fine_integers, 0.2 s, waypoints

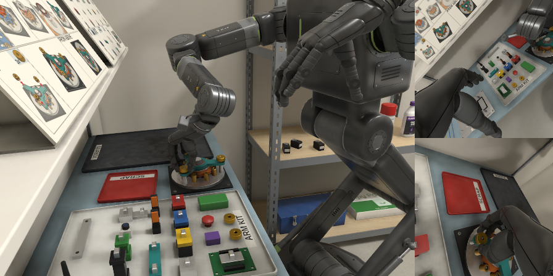R 433 -81 794, 0 0 -100, 53 -85 0, 15, tips 8 31 123, 24 61 126, 4 61 124, -10 43 56, -22 42 51. L 302 262 1053, -1 0 -100, -91 41 1, 96, tips 15 12 123, 21 -106 124, 4 -106 125, -13 -107 122, -28 -104 102. Base. Camera 648 648 1185, -34 -86 -38, -92 38 -4
43275,-8091,79426,-30198,-8592,44,1508,831,3095,12295,2362,6142,12579,407,6063,12440,-981,4305,5613,-2177,4173,5096,30173,26214,105299,17073,-26320,-76,9600,1502,1198,12309,2110,-10566,12424,400,-10619,12530,-1255,-10690,12154,-2815,-10436,10222,0,0,0

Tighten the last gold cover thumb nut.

43312,-8102,79374,-30209,-8592,51,0,2747,7173,10101,1954,3547,11363,496,4318,11600,-1001,4260,5562,-2142,4172,5095,30210,26266,105268,17074,-26320,-63,9600,1501,1198,12309,2111,-10566,12424,400,-10619,12530,-1256,-10690,12154,-2816,-10436,10223,-13,-14,-1
